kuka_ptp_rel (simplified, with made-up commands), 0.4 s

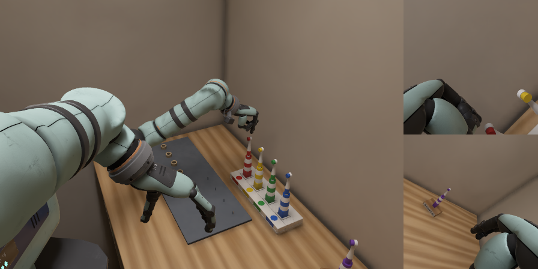R joints 135 39 -89 121 -116 93 -98, 342 33 1205, 0 0 -100, 100 0 0, 81, tips 13 -10 103, 18 89 104, 3 90 105. L joints 16 46 27 92 53 -90 40, 480 600 1018, 16 9 -98, -84 -50 -19, 0, tips 20 -40 69, 14 -42 105, 5 -37 66. Torso joints 313. Base. Camera 423 -310 1586, -10 84 -54, 99 10 -2

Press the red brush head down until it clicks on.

L: PTP_REL {A1 -0.72, A2 -0.63, A3 -0.25, A4 -0.51, A5 -1.01, A6 1.89, A7 -0.85}
L: SET_thumb({thumb_x -0.2, thumb_y 1.3, thumb_z -0.8})
L: SET_index({index_x 0.6, index_y 1.1, index_z -0.4})
L: SET_middle({middle_x 0.0, middle_y -0.1, middle_z -1.7})
